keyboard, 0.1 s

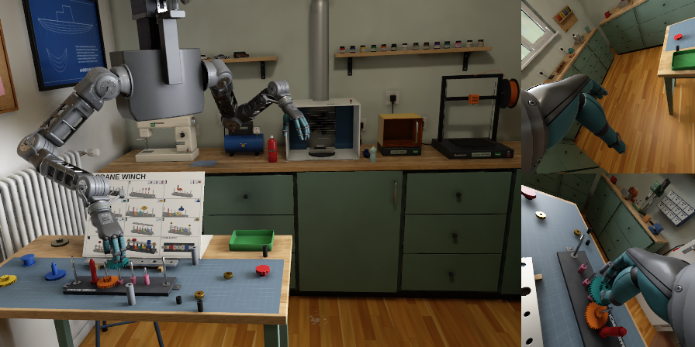R -448 559 1117, 0 100 -3, 57 -3 -82, 11, tips 15 32 124, 24 58 125, 7 59 125, -10 43 56. L 124 351 1780, 0 100 0, -63 0 78, 96, tips 15 12 123, 21 -106 124, 4 -106 125, -13 -107 122. Base. Camera 660, -1 28 96, 100 5 0

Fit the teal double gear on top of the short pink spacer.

R> f11 x11
